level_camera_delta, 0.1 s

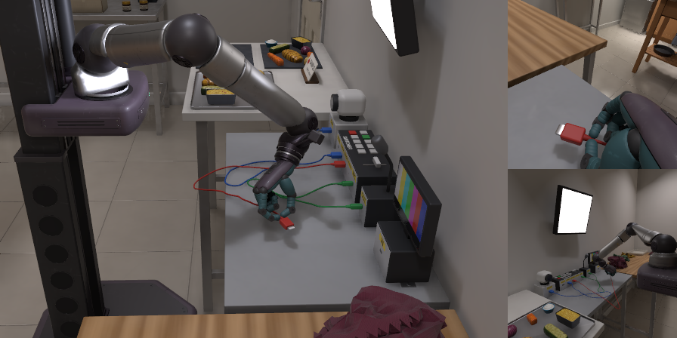R 67 675 1010, 22 88 -43, -89 0 -45, 0, tips 18 36 106, 19 53 108, 7 44 67, -10 41 59, -21 40 54. Base. Camera 1518, 1 47 88, 100 -1 0

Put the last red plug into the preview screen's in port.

R534497471500467500501t500503499i500497498m500500500r500500500l501500501 B500500500
